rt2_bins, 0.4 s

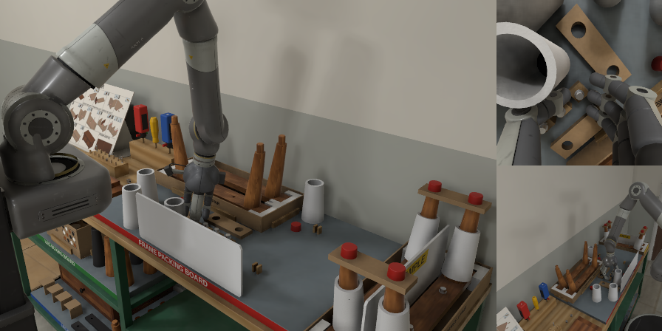R 465 80 852, -9 17 -98, 64 77 7, 26, tips 0 -26 176, 30 24 178, 0 23 178, -30 24 178. Base. Camera -206 -923 1515, 60 70 -39, 75 -66 0

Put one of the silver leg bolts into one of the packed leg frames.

0 128 128 128 128 128 128 236 128 135 128 128 122 128 128 121 128 128 122 128 128 128 128
